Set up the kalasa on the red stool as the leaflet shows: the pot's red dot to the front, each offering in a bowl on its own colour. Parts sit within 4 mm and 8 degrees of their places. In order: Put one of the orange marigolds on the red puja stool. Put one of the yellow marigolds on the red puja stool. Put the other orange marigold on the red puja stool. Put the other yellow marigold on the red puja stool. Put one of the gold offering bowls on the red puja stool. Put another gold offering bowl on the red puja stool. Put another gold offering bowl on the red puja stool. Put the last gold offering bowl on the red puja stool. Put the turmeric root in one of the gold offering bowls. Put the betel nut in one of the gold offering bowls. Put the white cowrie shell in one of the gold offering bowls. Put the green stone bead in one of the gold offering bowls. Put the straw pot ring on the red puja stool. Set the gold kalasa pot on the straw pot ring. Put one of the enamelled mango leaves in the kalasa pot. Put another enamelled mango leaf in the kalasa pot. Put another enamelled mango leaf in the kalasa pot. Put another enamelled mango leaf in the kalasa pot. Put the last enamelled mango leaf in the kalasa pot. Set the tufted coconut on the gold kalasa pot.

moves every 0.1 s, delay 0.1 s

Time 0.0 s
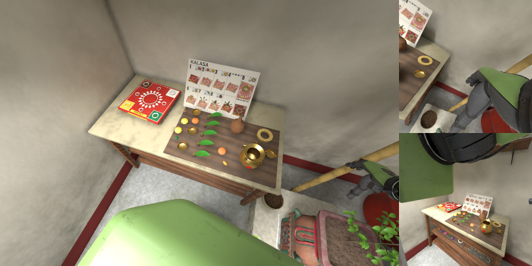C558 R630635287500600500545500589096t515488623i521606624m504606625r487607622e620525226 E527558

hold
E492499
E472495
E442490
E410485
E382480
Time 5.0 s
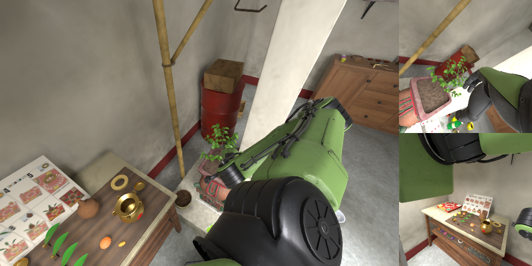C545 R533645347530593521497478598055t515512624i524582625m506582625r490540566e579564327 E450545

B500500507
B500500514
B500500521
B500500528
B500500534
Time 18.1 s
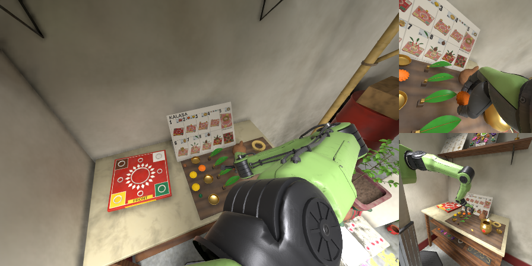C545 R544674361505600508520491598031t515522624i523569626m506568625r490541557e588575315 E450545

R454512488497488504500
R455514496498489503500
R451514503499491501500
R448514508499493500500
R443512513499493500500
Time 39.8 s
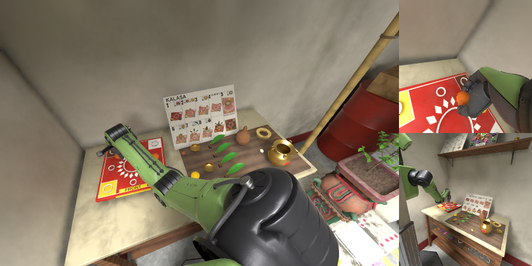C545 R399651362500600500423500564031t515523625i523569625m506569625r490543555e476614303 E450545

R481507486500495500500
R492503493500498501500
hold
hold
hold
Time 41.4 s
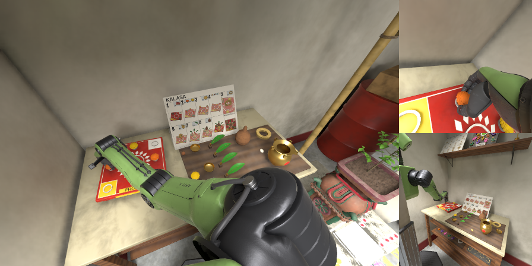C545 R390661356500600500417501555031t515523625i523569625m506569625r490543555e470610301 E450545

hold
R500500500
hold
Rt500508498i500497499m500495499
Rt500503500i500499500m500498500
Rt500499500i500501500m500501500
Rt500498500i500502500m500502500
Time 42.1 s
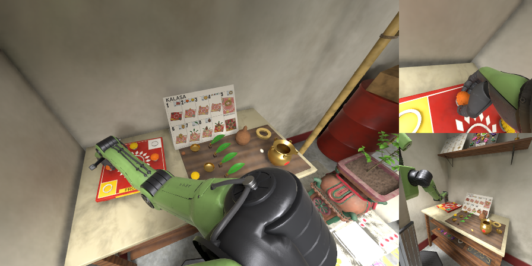C545 R389662356500600500417500555032t515522625i523569625m506569626r490543555e470610301 E450545

Rt500497500i500503500m500503500
Rt500496500i500504500m500504500
Rt500494500i500507500m500507500r500498505
Rt500496500i500505500r500497506
Rr500498508
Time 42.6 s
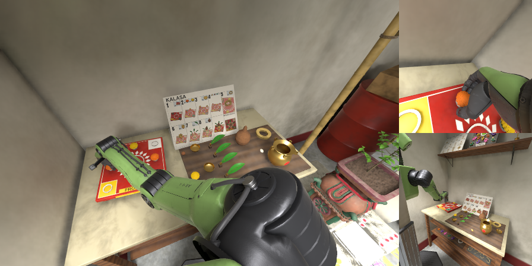C545 R389662356500600500417500555043t515517625i524575625m506574626r490542556e470610301 E450545

Rr500500506
Rr500500504
hold
Rr500500501
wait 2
R500493500
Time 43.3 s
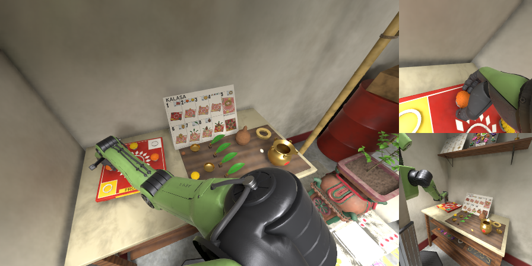C545 R390662356500600500417500555048t515515625i524578625m506578626r490540566e470610301 E450545

R501484500t500497499i500504500m500504499
R507472502500502500500
R516465504499505500500t500497500i500504500m500503500
R535471507497511501500
R553484507496518503500
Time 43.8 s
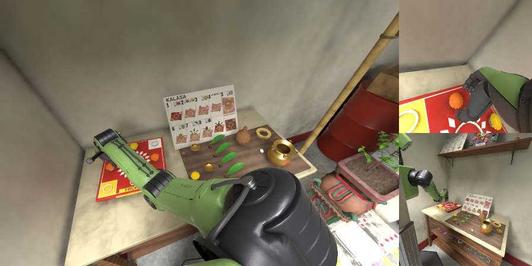C545 R393651357500600499419500558054t515512624i524581625m506582625r490540566e472612301 E450545

R564495505496522504500
R567502502497523504500
R568506499498522504500
R568507497499521503500
R567507494499520502500
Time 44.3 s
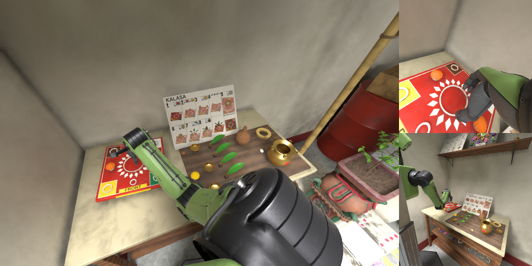C545 R426647358491599495447499585056t515511625i524582625m506582626r490540566e497628298 E450545

R566508492500518501500
R567509491501516500500
R566510489501514498500
R564512488501512496500
R563513488501511495500
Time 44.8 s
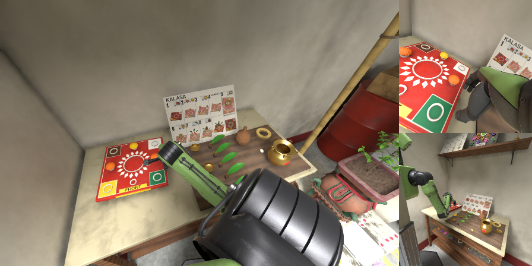C545 R462652353488599500476497597056t515511625i524582625m506582626r490540566e533633294 E450545

R559515489500509493500
R551516490499507493500
R537513493499505494500
R522508496499502496500
R510504498500501498500
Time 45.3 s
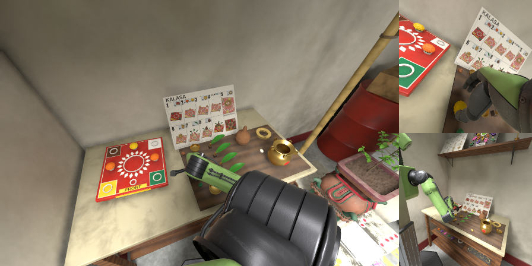C545 R491659348499600502491498600056t515511625i524582625m506582626r490540566e562623293 E450545

hold
R500500500500500499500
hold
hold
R500504500500499500500
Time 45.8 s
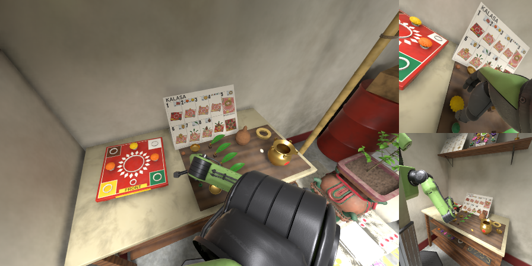C545 R494660347501600502492498600056t515511625i524582625m506582626r490540566e564622293 E450545

R500509500499498500500
R500515500499497500500
R500519500499496500500t500505500i500496500m500495500
R500516500499497500500t500506500i500495500
R500510500500498501500i500495500m500495500
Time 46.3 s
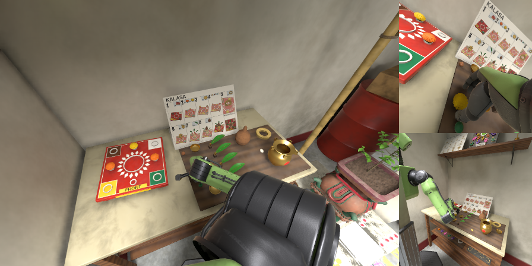C545 R494666347501600500488500599054t515512625i524582625m506581626r490540566e564623291 E450545

R500505500t500504500i500495500m500494500
Rt500504500i500495500m500495500
Rt500504500i500495500m500494500
Rt500504500i500495500m500494500
Rt500504500i500495500m500494500
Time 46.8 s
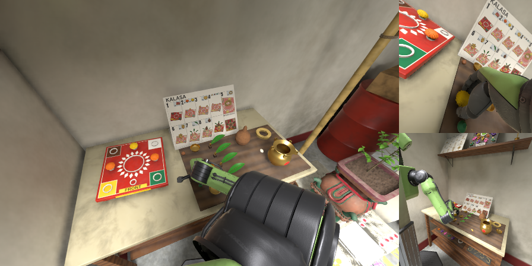C545 R494669347500600500486500599038t515520625i524573625m506572626r490540566e565623290 E450545

Rt500500499i500495500m500499500
Rt500503499i500499500m500498499
Rt500508498i500499499m500497498r500500499
Rt501513498i499497499m500495498r500500497
Rt501513498i499495499m500494498
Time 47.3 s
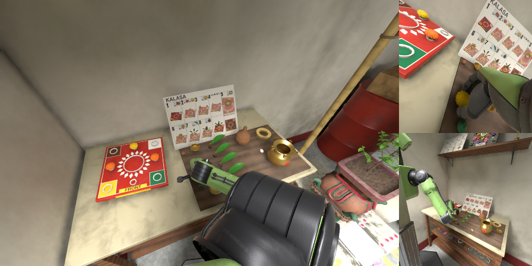C545 R494669347500600500486500599034t515520624i524570625m506569625r490540566e565623290 E450545

R500499500r500500497
R500492499501500499500r500500497
R497484499
R487478502501499499500t500510498i500495499r500500497
R474477507501497500500
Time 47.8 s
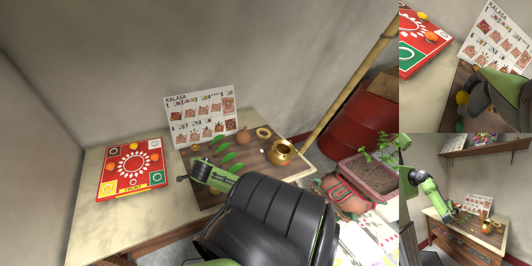C545 R493666347501600501486499599031t515523624i523570625m506568625r490540561e565623291 E450545

R461490513500492500500r500501497
R454506516499488500500
R462510513499490500500
R477506508500493501500r500501498
R490503504
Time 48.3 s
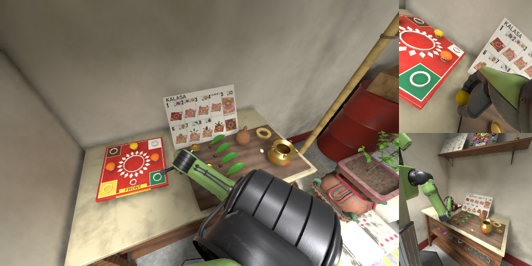C545 R475663353501600501472500596031t515523624i524570625m506568625r490541557e544631293 E450545

hold
hold
hold
R500498500
R500493500e500493500
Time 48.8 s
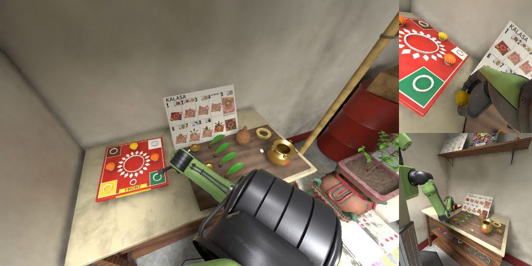C545 R472663354500600501469499595031t515523624i524570625m506568625r490542556e542632293 E450545

R500486500e500485500
R500480500e500480500
R500475499e499479501
R500473500e499479502
R500477501e500479501
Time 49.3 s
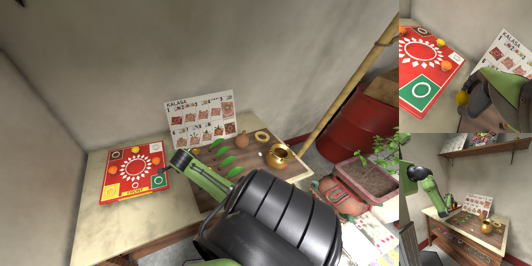C545 R472662354500600502469499595031t515523624i524570625m506568625r490542556e541633293 E450545

R500479500e500479500
R500478500e500479500
R500478500e500479500
R500478500e500479500
R500478500e500479500
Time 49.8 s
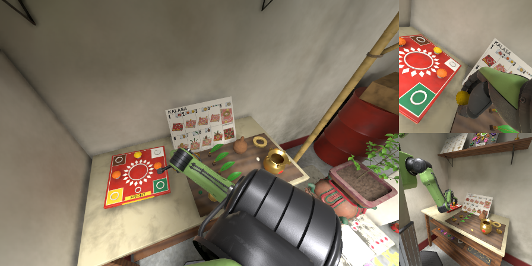C545 R472662355500600502469498595031t515523624i524570625m506568625r490542556e541633293 E450545

R500480500e500479500
R500486500e501481498
R501494500e501489498
hold
R500500500
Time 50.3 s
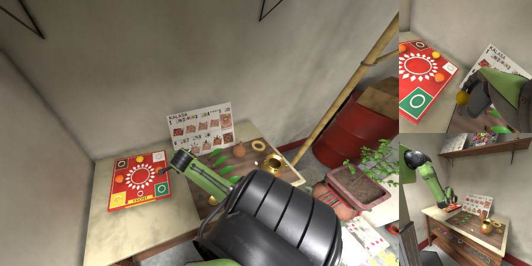C545 R472664355500600501469499595031t515523624i524570625m506568625r490542556e541632293 E450545

hold
hold
R499499499
B500500507
B500500522
R499500500 B500500540
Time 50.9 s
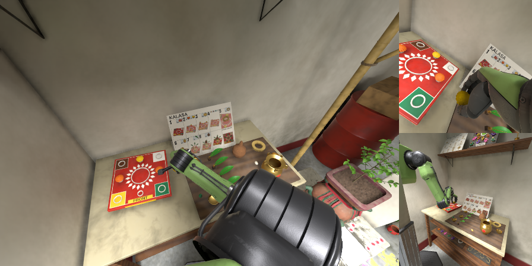C545 R472664354500600501469499595031t515523624i524570625m506568625r490542556e541632293 E450545

R498500500 B500500554
B500500562
Rt502510499i499494499r500501500 B500500562
B500500556
B500500544
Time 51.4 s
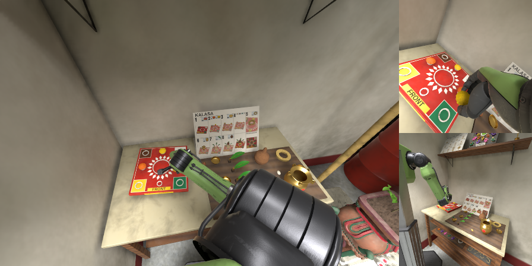C545 R471664354500600501469499595031t515523624i524569625m506568625r490542556e541632292 E450545

B500500527
B500500510
R501500500t500511498
hold
hold
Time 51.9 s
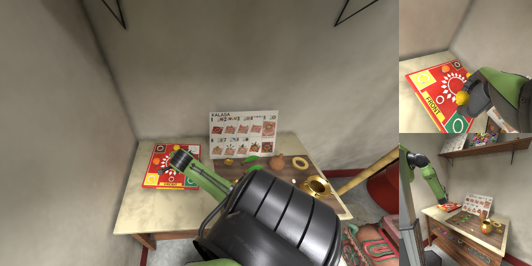C545 R471664355500600501469499595031t516522625i524569625m506568625r490543556e541632293 E450545

hold
R497505501500499500500
R493512503500497500500
R487522505499495500500
R482530506499493500500
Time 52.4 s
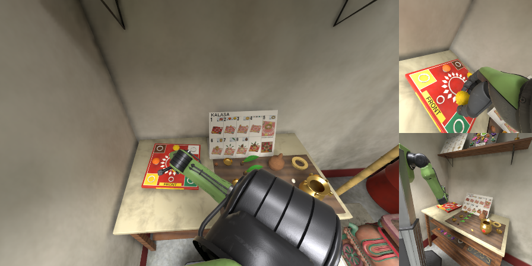C545 R470666355500600501467499594031t516522625i524569625m506568625r490543556e540632292 E450545

R480534504500492500500
R481534502500492501500
R486525500500494501500
R491515499500496500500
R496507499
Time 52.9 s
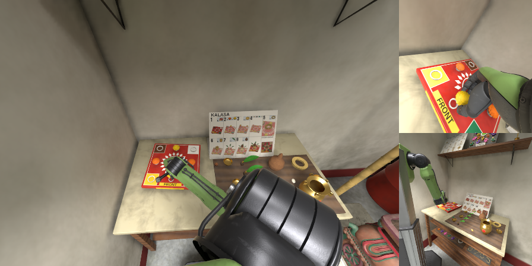C545 R461683357500600500455500589031t516522625i524569625m506568625r490543556e530635289 E450545

R499502500t499511497m500496499
hold
hold
hold
R500503500
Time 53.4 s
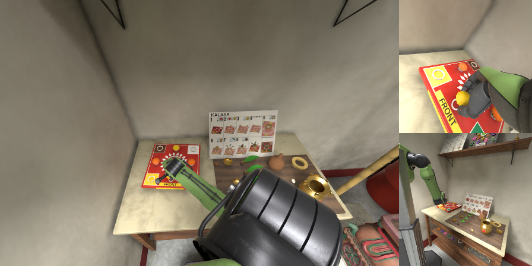C545 R460685357500600500454500589031t515523624i524569625m506568625r490543556e529635289 E450545

R500508500500499500500
R500512500
R500514500500499501500
R500512500t502510498
R500509500500499500500
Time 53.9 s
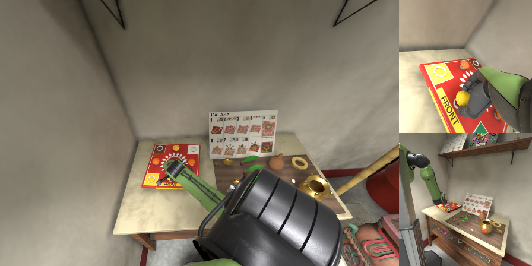C545 R460690357500600500453500588031t514523624i524569625m506568625r490543556e528635288 E450545

R500504500
hold
hold
hold
Rt500505499i500497499m500498499
Rt499500500i500499500m500499500
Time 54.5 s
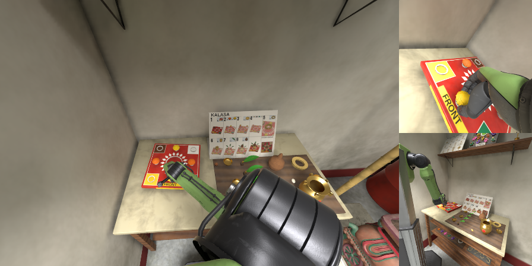C545 R460692357500600500452500588031t515523624i524569625m506568625r490543556e528635288 E450545

Rt500499500i500502500m500502500
Rt500498500i500503500m500503500
Rt501497500i500504500m500504500
Rt500493500i500507500m500508500r500499502
Rt500495500r500498506
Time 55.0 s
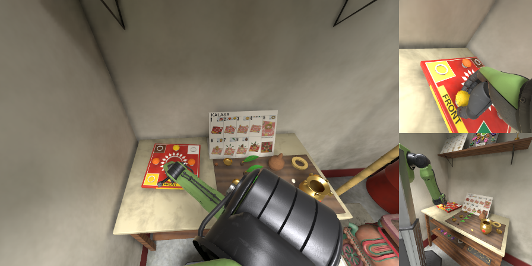C545 R460692357500600500452500588039t515519624i524573625m506572626r490543556e528635288 E450545

Rt500498500r500497507
Rr500498506
Rr500499504
Rr500500503
hold
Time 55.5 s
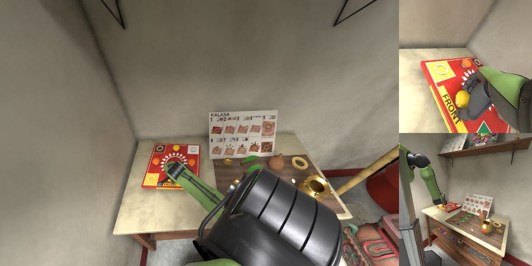C545 R460692357500600500452500588048t515516624i524578625m506578626r490540565e528635288 E450545

hold
R500493500
R501484500501501499500t500496500i500504500m500504500
R509474504501502498500t500489500i500511500m500510500
R520469508502505497500i500510500
R539478510501512498500
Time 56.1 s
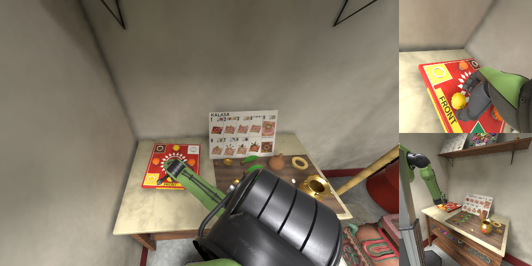C545 R461685358501600501453500588055t515512624i524582626m506582626r490540566e530635289 E450545

R556492510500518498500
R565501508499521498500
R566505505499523499500
R566507502500523499500
R566507500500523499500
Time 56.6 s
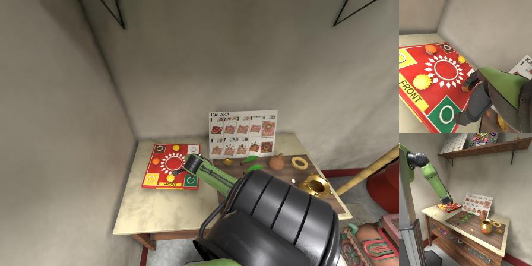C545 R490681362504600500485501599068t515505624i524589625m506588626r490540566e553627294 E450545

R565507498501524499500
R565508496502524499500
R565509493502523499500
R564511490503523500500
R558513486503522502500
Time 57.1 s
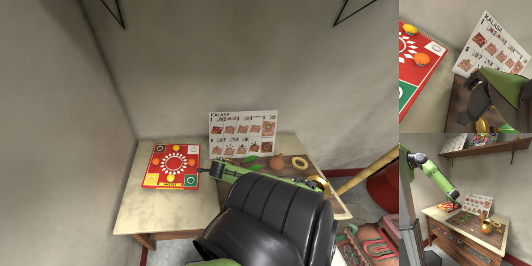C545 R527685360505600500529498596068t515505624i524589625m506588626r490540566e575612296 E450545

R550515484502519503500
R536513486502514503500
R521509490501509502500
R509504495500504501500
hold
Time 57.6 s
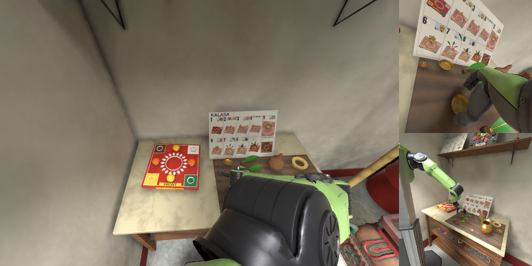C545 R550692353501600503557497582068t515505624i524589625m506588626r490540566e585603294 E450545

hold
hold
hold
hold
R500503500500502500500
R500508500499503500500
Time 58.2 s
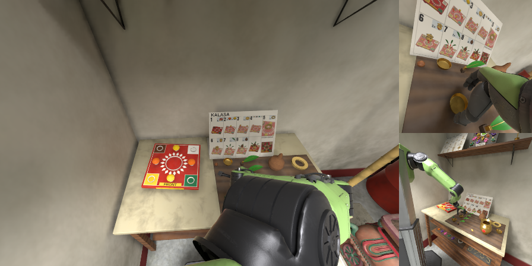C545 R551693353501600503558497582068t515505624i524589625m506588626r490540566e585603293 E450545

R500513500498504500500
R499515500498505500500t500506500i500496500m500496500
R499513499i500495500m500495500
R500509500499502501500t500506500m500495500
Rt500505500i500495500m500495500
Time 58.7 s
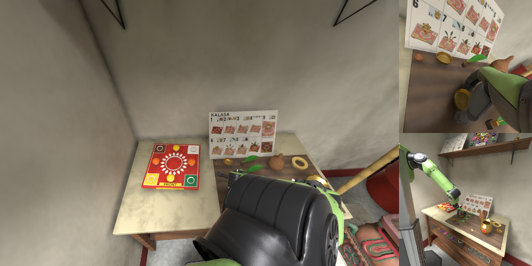C545 R551700352501600500563500578060t515510624i524585625m506584626r490540566e581610291 E450545

R500501500t500504500i500495500m500495500
Rt500504500i500495500m500495500
Rt499504500i500495500m500494500
Ri500495500m500494500
Rt500499500i500495500m500499500
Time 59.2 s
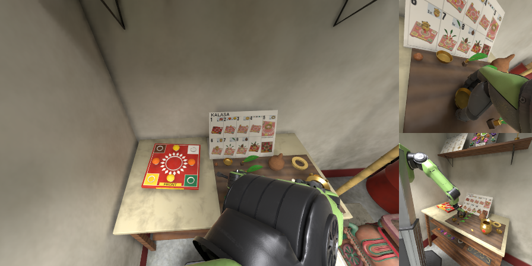C545 R551700352500600500564500577048t515515624i524578626m506577626r490540566e580611290 E450545

Ri500498500
Rt500505500m500497499
Rt501511499i499498499m500495498r500501498
Rt501514498i499496499m500493498r500500497
R500498500i499495499r500500497
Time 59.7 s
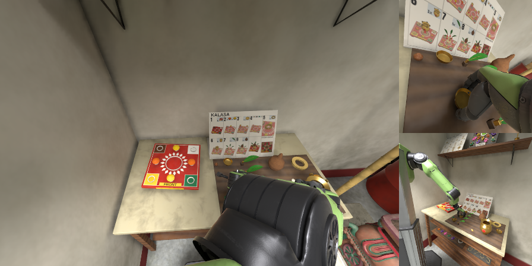C545 R551700352500600500564500577046t515515624i524576625m506576625r490541565e580611290 E450545

R500492500501500499500i500494500m500493499r500500497
R497483500502499499500t500511499r500500497
R485474503502493499500
R470468506502486500500i499494499r500501497
R454471509500480500500
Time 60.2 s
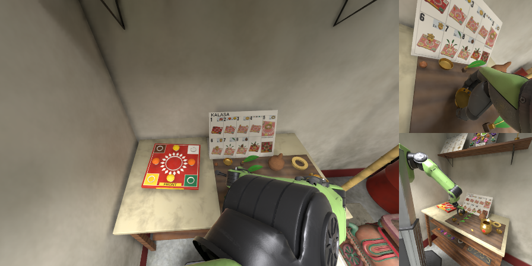C545 R546692354501600503558497582044t515516624i524575626m506576626r490540560e582607293 E450545

R442477511499475500500
R435483509498472500500i499495499r500501498
R435487506499471500500
R436490502500472500500
R438495498500473500500r500501499
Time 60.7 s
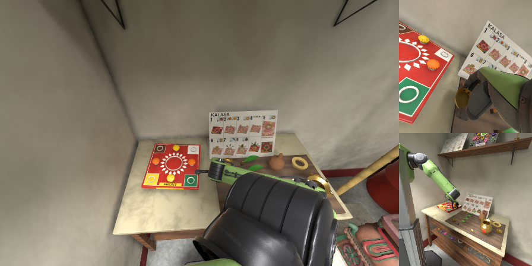C545 R514681358500600501512499599044t515516624i524575625m506575626r490542557e575613295 E450545

R443504495500476500500
R450512493500479500500
R464513493500485500500
R478511494500491500500
R490506496500496500500
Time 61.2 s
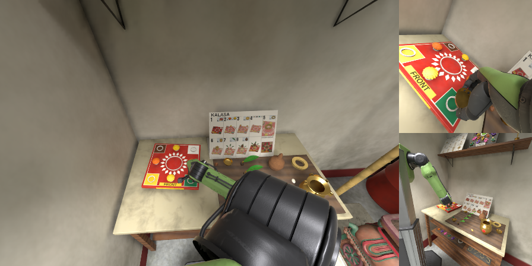C545 R488684356501600501474499597044t515516624i524575625m506575626r490543556e557628289 E450545

hold
R500501499500500501500
hold
hold
hold
R500503499
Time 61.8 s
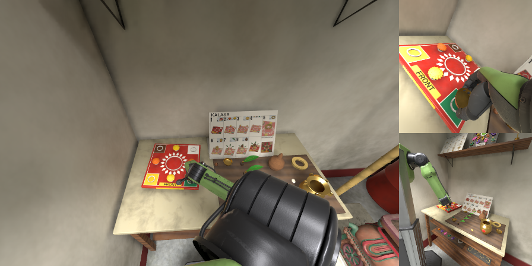C545 R487686355500600501472499596044t515516624i524575625m506575626r490543556e554629288 E450545

R500507499500499500500
R501512499499498499500
R501515500
R500513500500498500500
R499508500
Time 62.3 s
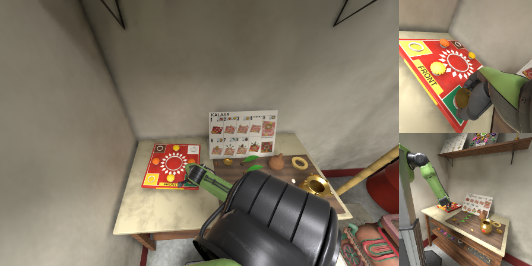C545 R487691355501600500470501595044t515516624i524575625m506575626r490543556e553630287 E450545

R500504499
hold
hold
Rt499510498m500493498
Rt499508499i500497500m500495499
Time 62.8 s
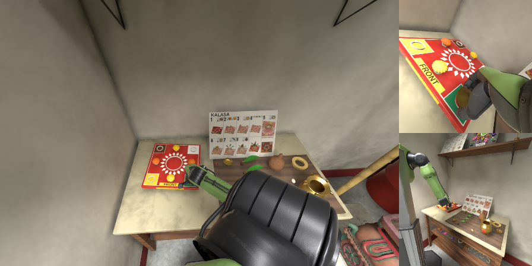C545 R487693355500600500469500595043t515517624i523575625m506575626r490543556e552630287 E450545

Rt500502500i500499500m500498500
Rt500499500i500501500m500501500
R500500500500500500500t500498500i500502500m500502500
Rt500496500i500503500m500503500
Rt500495500i500504500m500504500
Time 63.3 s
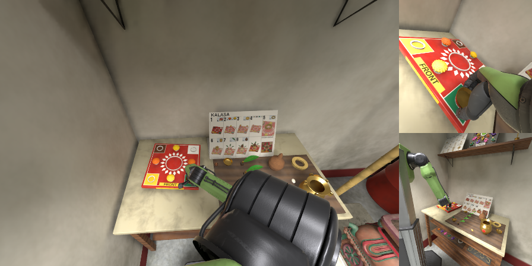C545 R487693355500600500469500595046t515516624i524577626m507577626r490543556e552630287 E450545

Rt500494500i500508500m500507500r500498504
Ri500506500r500499505
Rr500499505
R500500500r500499505
Rr500499505
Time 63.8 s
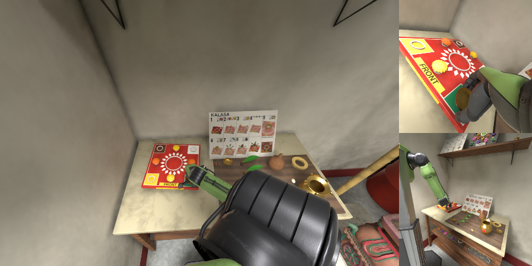C545 R487693355500600500469500595060t515510624i524584626m507584626r490542561e552630287 E450545

Rr500499504
hold
hold
R500493500
R501485500501501499500t500496500i500504500m500504500
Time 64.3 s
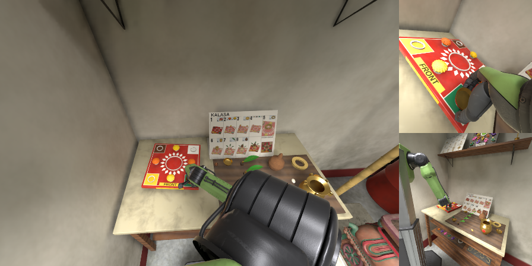C545 R487693355500600500469500595060t515509624i524584626m507584626r490540566e552630287 E450545

R508474499501504498500
R517468496500508497500i500504500
R531476491497517497500
R544491486494526497500
R548501484494531497500
